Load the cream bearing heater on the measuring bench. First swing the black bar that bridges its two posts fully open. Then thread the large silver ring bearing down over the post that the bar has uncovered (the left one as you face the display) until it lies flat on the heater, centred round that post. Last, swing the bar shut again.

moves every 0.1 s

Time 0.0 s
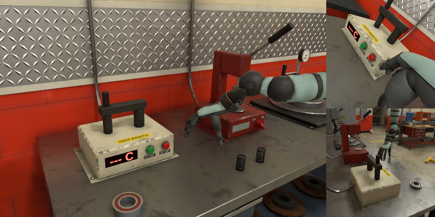C520 R539595438491600497413493548096t515488623i526605624m505606625r484606622l460602603e650543425

hold
R497495500501498500500t500503501i500497501m500496500r500496500l501497501
R493486500503496501500t500507501i499493501m500493500r501493500l501495503
R486476500505492501500t500510501i499490501m500490500r501490500l501493503
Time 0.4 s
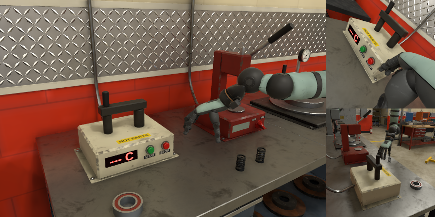C520 R538592438490600499411492546096t515491624i526602626m505603625r484602622l461599605e649543425

R481467500506489501500t500511500i499490500m500489500r501490500l501494503
R477461501508487502500t500510500i499490500m500489500r501490500l501495502
R476459501509486502500t500510500i499490500m500489500r501490500l501494502
R475460500509485502500t500511500i499490500m500490500r501489500l502492502
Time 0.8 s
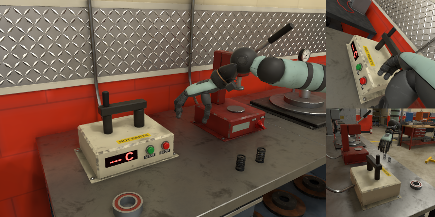C520 R527574438487599510404485523066t515506624i524586626m505587625r486587622l463590608e641543424

R474462500509485502500t500511500i499490500m500489500r501489500l502491501
R475465501509485502500t500511500i499490500m500489500r501489500l502490501
R474467501509485502500t500501500i500497500m500497500r500495500l502492500
R475470501509485502500t500511499i500494499m500497499r500495500l502492500
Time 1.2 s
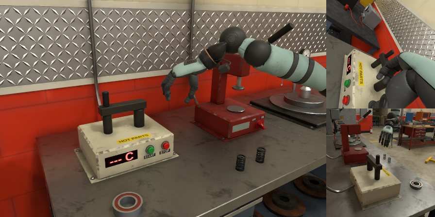C520 R515558439481596520402481498047t515515624i523577626m505577625r487576622l465578609e629543424

R474472500509485503500t500499500i500497500m500498500r500498500l500499500
R475475500509485503500t500502500i500496500m500495500r500497500l500498500
R475478500509485502500t500501500m500500501r500498500l501497500
R475481501509485502500t501520496i499490498m500496499
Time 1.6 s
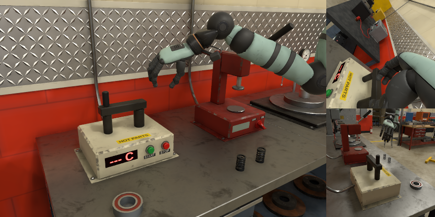C520 R504547440472592529406480473038t515520624i523572626m505574625r487573622l466574609e618541427

R475484500508484502500t500501500i500499500m500499500l500499500
R475487500508484502500t500501500i500499500m500498500l500499500
R475490501508485502500t499492502i500505501
R475492500508485502500
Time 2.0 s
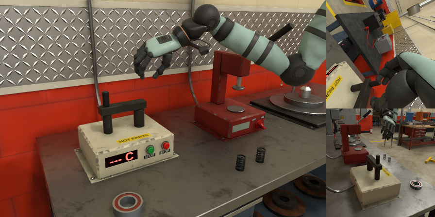C520 R494542441464587533414482452032t515524624i523570625m505572625r487573622l466573609e605536434

R475494501508485502500
R475497501508484502500t500499500
R475499501509484503500
R475501502509485503500
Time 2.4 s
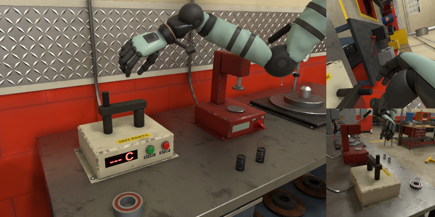C520 R481540442451580535431489429036t515521624i523572626m505572625r487573622l467573609e594530439

R476504501509485502500
R476505502508486502500
R478507502508487502500
R482507501507489502500
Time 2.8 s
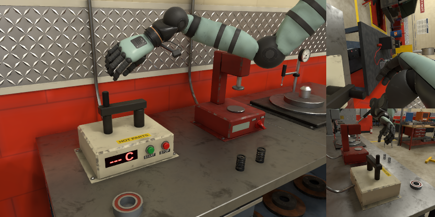C520 R472542443443575534446497416036t515521624i523572626m505572625r487573622l467573609e586524442

R487505501504492501500
R493503501502495501500
hold
R500501500500500500500
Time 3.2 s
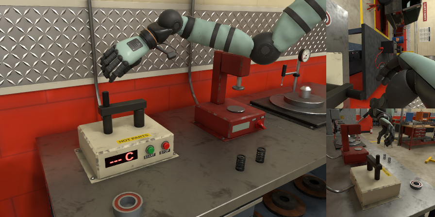C520 R468544443439573532453500412036t515521624i523572626m505572625r487573622l467573609e583522444

hold
Rt500501500i500499500r500499500
R498505500t500503500i500498500m500499500r500498500l500498500
R496512502t501509498i500495499m500498499
R493521503t500503500i500498500m500499500
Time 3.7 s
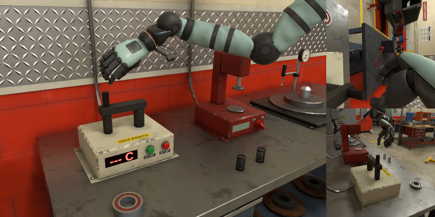C520 R467545443439573532453500412033t515523624i523571626m505571625r487571622l467572609e583522444

R490528505t500499500
R489528506r500498500l500498500
R488525507t500505499i500497499m500498500r500495500l501495500
R488521506t500501500i500498500r500498500l500499500
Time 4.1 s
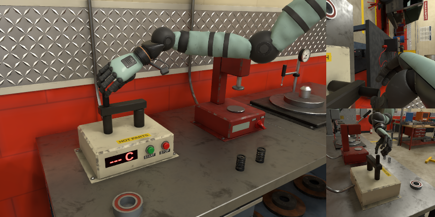C520 R463557446440573532452500412031t515524624i522570626m505571625r487570622l467570609e581520444

R490515504t500503500i500495500m500495500r500496500l501497500
R494509503t500505501i499493500m500493500r500495500l501495500
R498504501t500509500i500495500m500490500l501495500
Rt500503500i500495500m500495500r500495500l501495500
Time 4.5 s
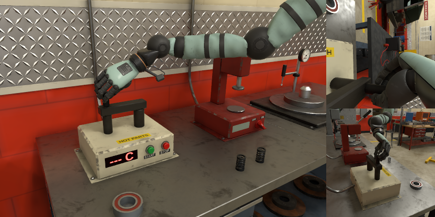C520 R459562448440573532453500412019t515530624i522563625m505564625r488564622l468565609e578518444

Rt501507498i500496499m500498499r500495500l501495500
Rt503524490i499487495m500494496
R499500502500501500500t505538481i498481492m500490495
R498500503500503500500t505540479i498479491m500488495r500499500
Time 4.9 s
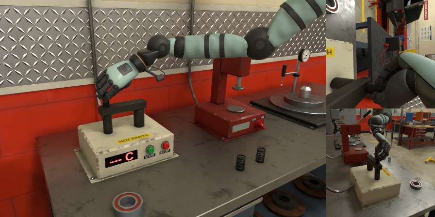C520 R459563448440573533452500412014t515534623i522561625m505563625r488559622l469559609e578518444

R495499506500506500500i498477490m500486494r500499500l500499500
R493499509500508500500i498476490r500498500
R492499513501511500500l500499500
R491499516501514500500
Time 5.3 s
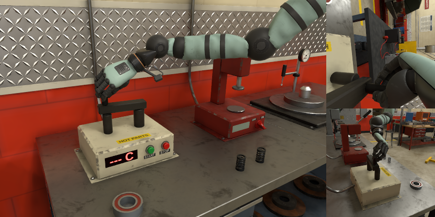C520 R457563452445573540442500419013t515535623i522562625m505564625r488558622l470558609e578519443

R492500519500516500500
R493500521500517500500
R495500522501517500500
R497500522501517500500t504536481i498475489m500485493
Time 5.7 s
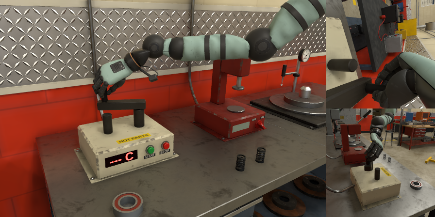C520 R455562461456573552423500436013t516535623i522562626m505564626r488558622l470558609e577518439

R499500524501517500500
R501500523501517500500
R503500522501517500500t503535482m500484493r500494497
R505500522501517500500
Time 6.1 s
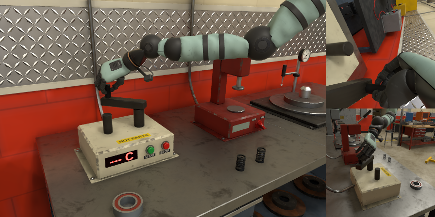C520 R456562471472573562409500459012t516536623i522562625m505564626r488558622l470558609e575517436

R507500522501517500500
R508500521501517500500t502534482i498476489r500494497
R510500519501516500500t502533483
R511500518501515500500
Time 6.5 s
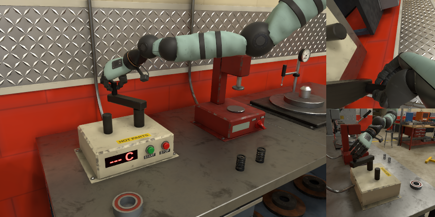C520 R461562480489574567401500483012t517536623i522562626m505564626r488557622l470558609e572514434

R512500515501514500500
R511500512501513500500t501532484m500484492r500495498
R510500511501511500500
R509500509501509500500
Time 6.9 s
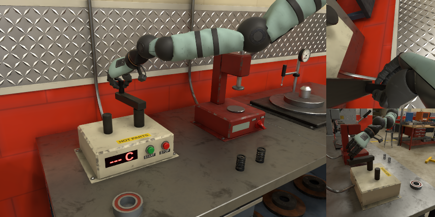C520 R466562486502574568400500504012t517536623i522562626m505564626r488556622l470558609e568511432

R509500507501507500500
R508500506501506500500
R506500505501505499500
R505500504501504499500t500530486m500484493
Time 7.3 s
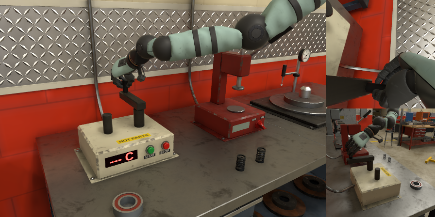C520 R469562487509573567401500514012t517537622i522563626m505565626r488557622l470558609e566509431

R506500504501503500500t499515495i499487496m500491497r500497499
R505500504t500499500i500499500m500499500r500499500
Rt500498500i500499500m500499499r500499499l500501500
Rt499498500i500498499m500499499r500500499
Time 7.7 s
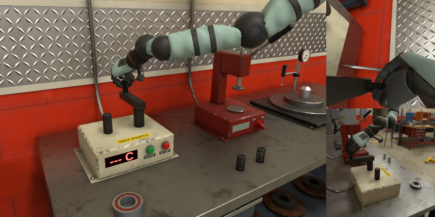C520 R470562488511573567401500516016t518537623i522568627m505568627r488558623l470558609e566508431

Rt500498500i500498499l500502500
Rt500498500i500497499m500499499r500502500l500502500
Rt500493500i500499499m500503499r499506500l499506500
Rt499490501i500501498m500505498r499510500l498511500
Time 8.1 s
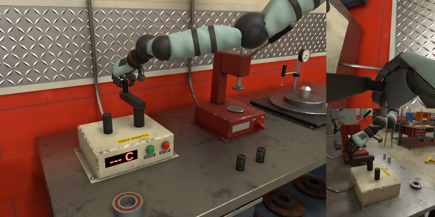C520 R470562489511573568401500517021t518533623i523571626m505569626r488560622l469561609e566508431

Rt498491501m500505498r499510500l498510500
Ri500498499m500501500l499505500
R500494496t498494501i500501499m500502500r499506500l499505500
R499485492t499492501i500505500m500504501r499507500l499507500
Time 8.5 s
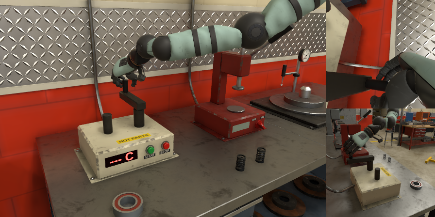C520 R471562489511573568401500517033t516525624i523573625m505573625r487570622l467570609e566509431

R499477482500498500500t499490501i501509500m500508500r499509500l498510500
R500472471500496500500t500489500i501510501m500510500r499510500
R504482459500493500500t500489500i501510501m500511500r499511500l498510500
R507497452501489500500t500488500i501510500m500511500r499511500l498510499
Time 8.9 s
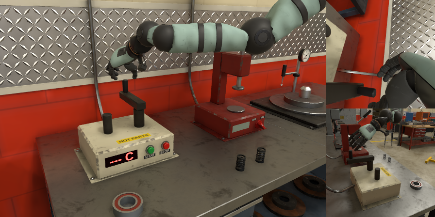C520 R470551476506573568401499510058t515511624i524584626m505584625r486583622l464583610e570513425

R511509448501487499500t500488500i501510500m500511500r499511500l498510498
R510510448501487500500t500488500i501510500m500511500r499511500l498509497
R509509448501487500500t500489500i501510500m500511500r499511500l498509496
R510510448500486500500t500490499i501508500m500511500r499511500l498508496
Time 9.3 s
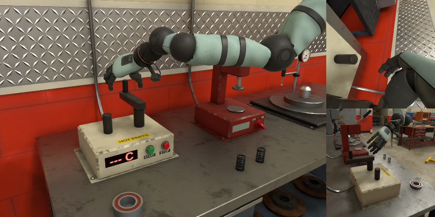C520 R474555453493572569400500490087t515496625i525598626m505598626r485598622l462596606e581523417

R510510448500486500500t500492498i501507499r499508500l499506497
R511512448500486500500i500505499r500505500l499506497
R510513448500486500500
R510514450500486499500m500501500
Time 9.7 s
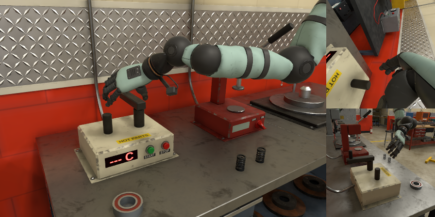C520 R478560430478572566405500469096t515488623i526605624m505606626r484606622l460602603e591529412

R509516450500486499500
R509519451499486500500
R510522453499486500500
R509524454499485499500
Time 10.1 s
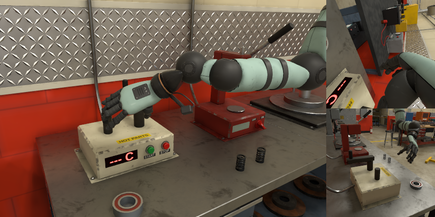C520 R480567410467572561412500452096t515488623i526606624m505606626r484606622l460602603e599533409

R508528456498485498500
R508532459497485498500
R507534464497485498500
R506535469497486498500
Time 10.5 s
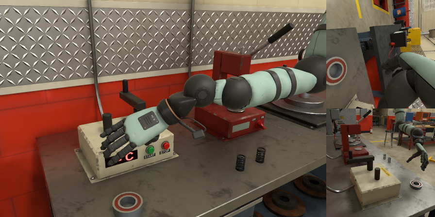C520 R484582389455575549427501431096t515488623i526606624m505606626r484606622l460602603e602534409

R505530477497489498500
R503523484497492499500
R501513492498495499500
hold
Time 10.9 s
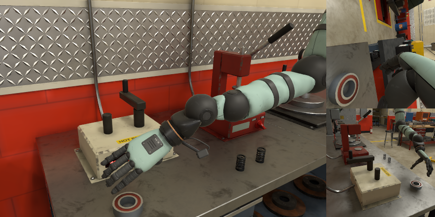C520 R485592381451577541437500423096t515488623i526606624m505606626r484606622l460602603e602534409

hold
hold
hold
R500501500
R500506500e500506500
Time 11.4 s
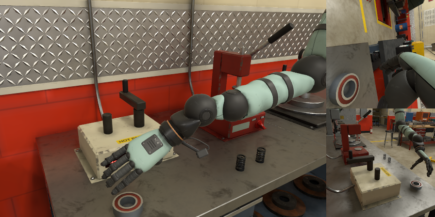C520 R485592381451577540437500423096t515488623i526606624m505606626r484606622l460602603e602534409

R500514499e500515500
R500520500e500521500
R500520500e500521500
R500516500e500517500
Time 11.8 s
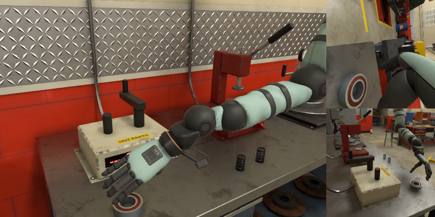C520 R485600381451577540437500423096t515488623i526606624m505606626r484606622l460602603e601542409

R500509500e500509500
hold
hold
hold
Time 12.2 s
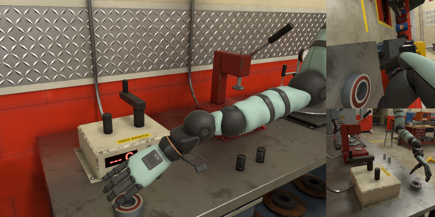C520 R485602381451577540437500423096t515488623i526606624m505606626r484606622l460602603e602544409

hold
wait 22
R497508503t500504501i500496501m500498499r500498500l500499501
R495517505i500495501m500495499r500495500l501497502
R495523505m500496500
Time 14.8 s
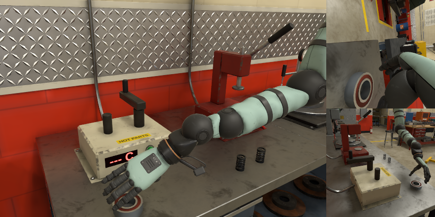C520 R484606382451577540437500423096t515491623i526602625m505604625r484604622l461601604e600543409

R496525504t500502501
R497522503
R499516501
R500509500
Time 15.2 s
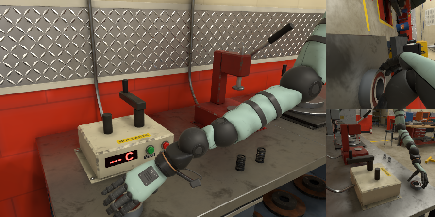C520 R482615383451577540437500423094t515492624i525601625m505602625r484601622l461598605e595541408

hold
hold
Rt500501500i500498500m500499500l500498501
Rt500505500i499494500m500495500r500496500l501496502
Rt500508500i499491500m500492500r501493500l501493503
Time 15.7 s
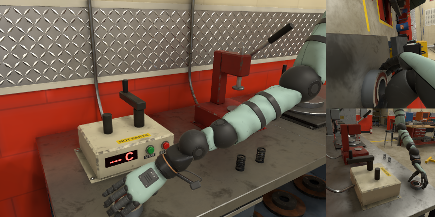C520 R482616383451577540437500423090t515494625i525599625m505600625r484600622l462596606e595541408

Rt500510500i499489500m500490500r501490500l502492503
Rt500510500i499494500m500489500r501489500l501496502
Rt500504500i500498501m500499500r500496500l501497501
Rt500507501i500494501m500499500r500496500l501496501
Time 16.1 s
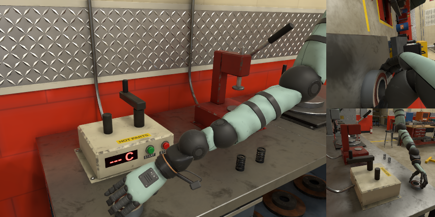C520 R483616383451577540437500422075t515503624i525592625m505593626r485589622l463588609e595541408

Rt501525499i499485500m500494499r500497500
Rt503542494i498475499m500488499
Rt503546491i498473498m500486499
Rt504545490i498472497m500485498
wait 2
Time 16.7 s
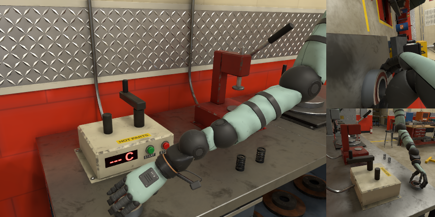C520 R483616383451577540437499423071t514507625i525592625m505593625r486586622l465582611e595541409

hold
Rt504541492i498473498m500485499
R500499500t504535494i498477499m500486499
R500491501501501500500t504533495i498478499m500487499
R499481503t503531496m500488499
R496466505500502500500t502530496i498479499
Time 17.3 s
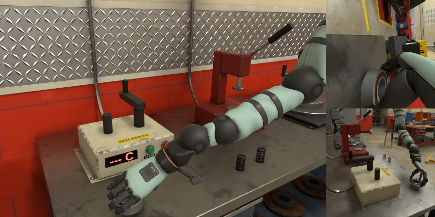C520 R483611384451577541436500423071t515506625i525592625m505593625r486586622l465582611e597542409

R495455508500503500500
R494450511500504500500t502532496i498478499
R493450515500504500500t502534495i498477499m500488499
R490450520500504501500
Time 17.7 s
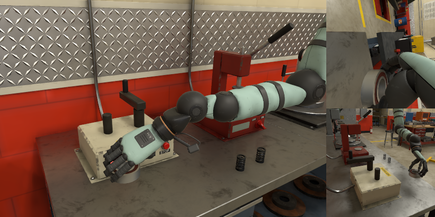C520 R480589390454577543432500427071t515506625i525592625m505593625r486586622l465582611e600544411

R488454526500505500500t503535495m500487499
R487460531501506500500
R485464536501506500500
R484472540500506500500
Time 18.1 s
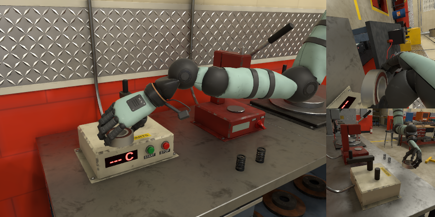C520 R475573405457577547426500433071t515506625i525592625m505593625r486586622l465582611e596542414

R482479544500506500500
R481487546500506500500
R481493547500506500500
R481497547500505501500
